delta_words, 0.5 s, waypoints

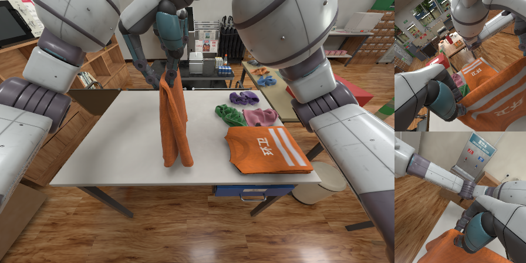R -81 130 289, 0 100 0, -100 0 0, 4, tips 21 42 153, 32 67 155, 6 66 155. L -80 131 508, 0 100 0, -100 0 0, 3, tips 19 -41 154, 25 -66 155, 4 -63 155. Base. Head 0 46. Camera 1355, 0 72 70, 100 0 0

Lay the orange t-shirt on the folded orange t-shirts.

R right 0 tipaway 0 close 4t503529490i498481492m501489494 L right 0 tipaway 0 close 3t505468489i504521491m503511495 B500420499 E498499
